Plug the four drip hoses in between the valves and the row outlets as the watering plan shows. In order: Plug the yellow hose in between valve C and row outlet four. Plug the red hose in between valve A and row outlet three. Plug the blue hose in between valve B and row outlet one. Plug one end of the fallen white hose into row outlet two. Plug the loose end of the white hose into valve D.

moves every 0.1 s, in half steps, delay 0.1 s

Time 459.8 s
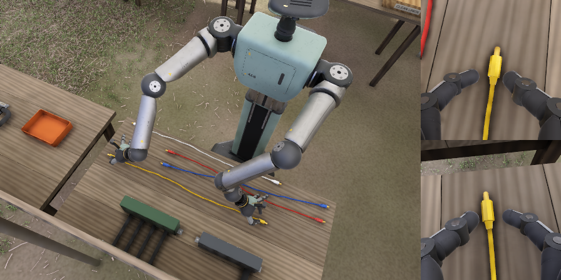C560 R398815409438571534546498589024t500478644i523601630m500520646r477601630e458711434 L577815332561577480468501405024t500522645i523399631m500480646r477399631e578703357

R495530506e521542495 L514534497
R500522506e518536495 L507526498
R503514503e517524494 L504516501
Re511514494 L503508503r500498498
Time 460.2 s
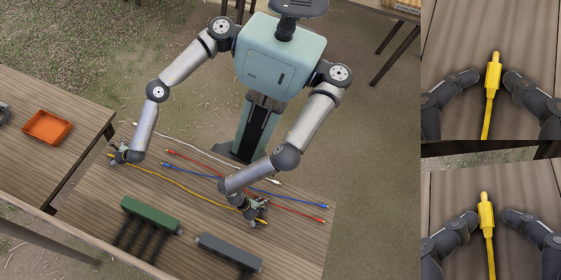C560 R396822410438571534546498589024t500478644i523601630m500520646r477601630e461718434 L580821331561576480468500405024t500522645i523399631m500480646r477398629e579708357

Rt500499501 L502506504499498501500r500498498
L502506504
hold
Lr500498498
R503502503t500501501m500499501 Lt500499500i500498498m500501500r500500499
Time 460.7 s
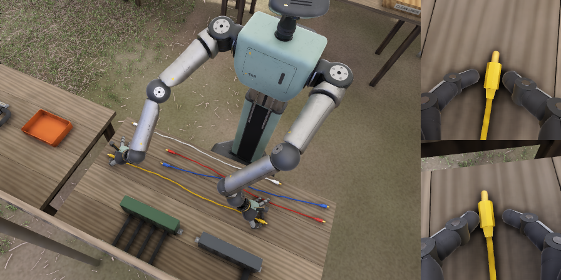C560 R396822410438571534546498589024t500478645i523601630m500520646r477601630e461719434 L580821330561577481469501405024t500522645i523399631m500480646r477397629e579709358

R503504503t500504500m500496500 L502508504t500496500m500505500
R503508503t500504500 Lr500501500
Rt500505500m500495500 L503510506t500496500m500505500
Rm500496500 Lt500496500m500505500
